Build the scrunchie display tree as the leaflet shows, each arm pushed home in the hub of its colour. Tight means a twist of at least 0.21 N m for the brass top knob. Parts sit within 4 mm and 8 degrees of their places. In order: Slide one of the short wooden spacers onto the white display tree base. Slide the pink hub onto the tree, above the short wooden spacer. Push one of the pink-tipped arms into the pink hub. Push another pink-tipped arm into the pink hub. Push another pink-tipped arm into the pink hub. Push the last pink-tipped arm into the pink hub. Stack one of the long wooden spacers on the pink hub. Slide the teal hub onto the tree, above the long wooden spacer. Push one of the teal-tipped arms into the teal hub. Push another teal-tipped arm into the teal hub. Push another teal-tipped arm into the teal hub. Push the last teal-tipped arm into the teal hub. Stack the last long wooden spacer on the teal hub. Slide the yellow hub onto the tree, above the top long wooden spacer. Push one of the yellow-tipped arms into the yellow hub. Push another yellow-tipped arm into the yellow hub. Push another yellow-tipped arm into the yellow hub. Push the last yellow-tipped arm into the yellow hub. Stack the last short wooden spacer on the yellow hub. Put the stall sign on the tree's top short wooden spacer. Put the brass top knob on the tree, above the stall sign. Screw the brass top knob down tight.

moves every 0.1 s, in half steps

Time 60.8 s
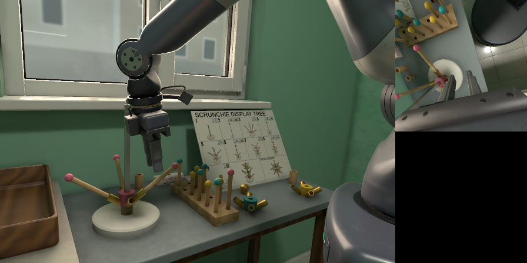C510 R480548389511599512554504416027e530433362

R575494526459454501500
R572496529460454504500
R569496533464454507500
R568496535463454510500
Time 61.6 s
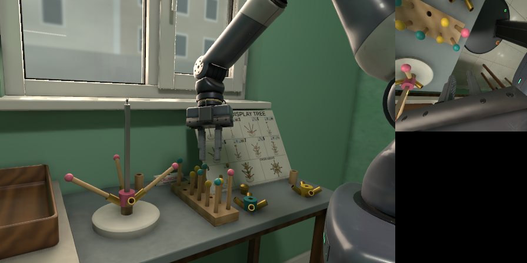C510 R508547406503593464595485471027e547431385

R575510570465458524500
R566516569470466522500
R549524557479474518500
R529526531488484512500
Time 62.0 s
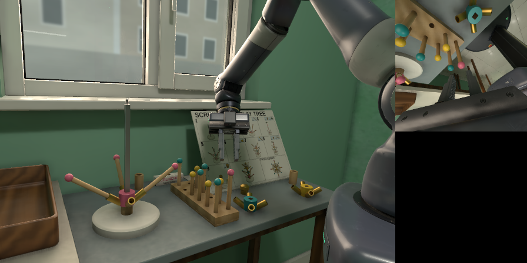C510 R523551421501583444600499500027e552440402

R515520513494492507500
hold
hold
hold
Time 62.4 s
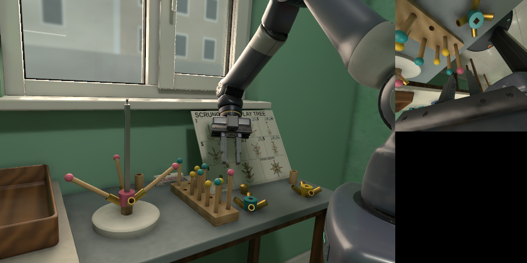C510 R524553422500582443600501502027e552443405

hold
hold
R498500496
hold
hold
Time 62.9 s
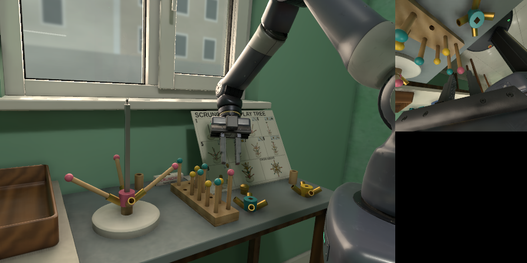C510 R523553422500582443600501502027e552443405

hold
R502518495
R500538491
R501558487
R502566484
